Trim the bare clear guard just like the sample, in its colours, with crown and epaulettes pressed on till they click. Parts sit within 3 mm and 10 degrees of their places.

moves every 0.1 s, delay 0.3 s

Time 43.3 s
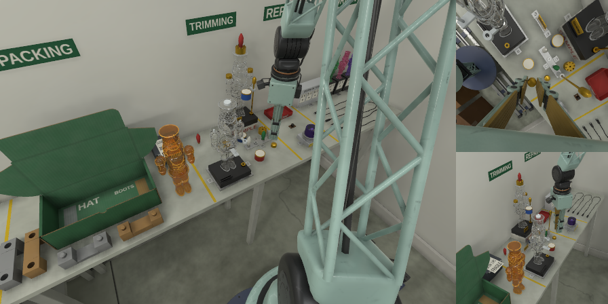C546 R540641414501600501519499598025e537459343

R470459490499481502500
R470459490498481501500
R470460490498481501500
R471463490498482501500
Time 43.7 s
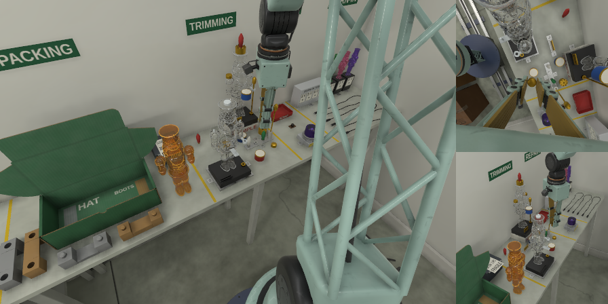C546 R528623410501600501491499600025e531452326

R472467491499482502500
R475477492499484502500
R480489494499488501500
R488501497499493501500
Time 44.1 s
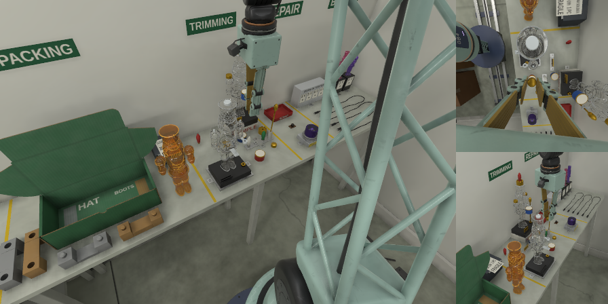C546 R515607405501600501464500593025e528447313

R495508499499497501500
R499507500
hold
R500500499500500500500
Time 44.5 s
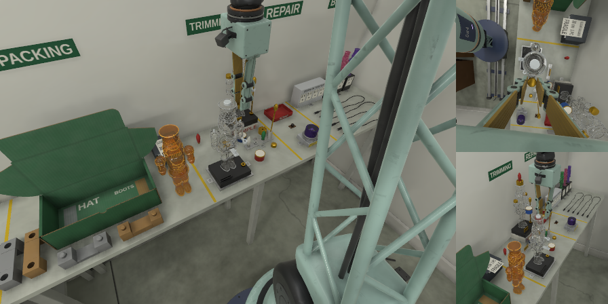C546 R508603403501600500451500587025e526446312

hold
R500501500
R500504500
R501508500
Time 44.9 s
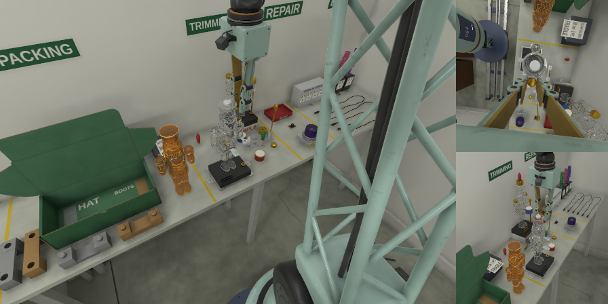C546 R508604403500600500450500587025e526447312

R501513500
R501516500
R500515500
R500512500
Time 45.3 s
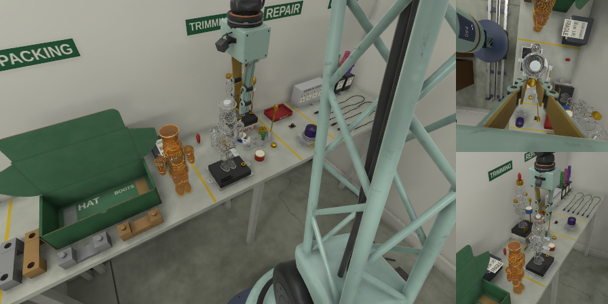C546 R508606403500600500450500587025e526447313

R500510500
R500509500
R500508500
R500507499
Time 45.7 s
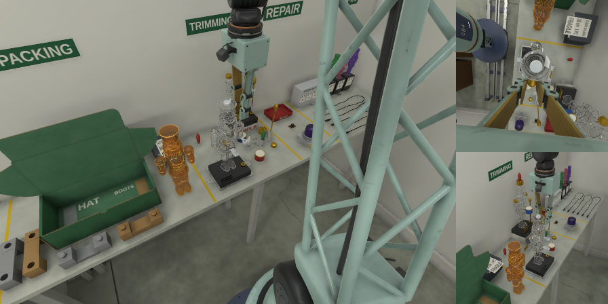C546 R508613403500600500450500587025e525449318

R500504499
hold
hold
R500503501
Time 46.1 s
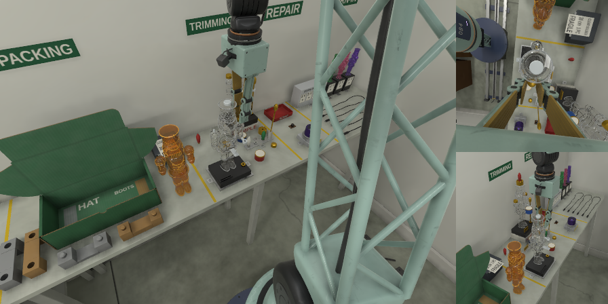C546 R508616403500600500450500587025e525449320

R500505500
R500507500
R500509500
R500512500
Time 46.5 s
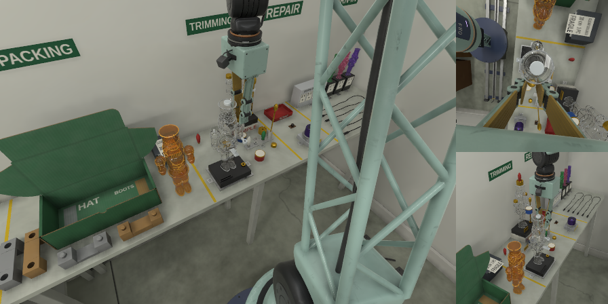C546 R508617403500600500450500587025e525449320

R500514500
hold
hold
hold
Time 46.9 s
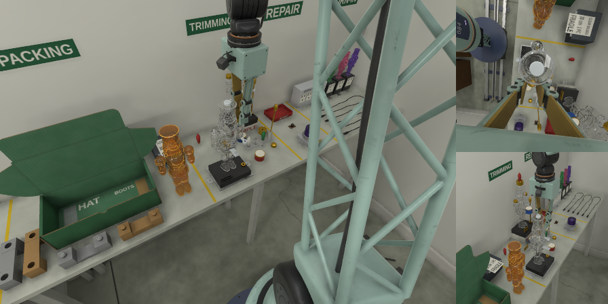C546 R508617403500600500450500587026e524450321

R500508500
R500504500
R500500500
R500497500
R500496500
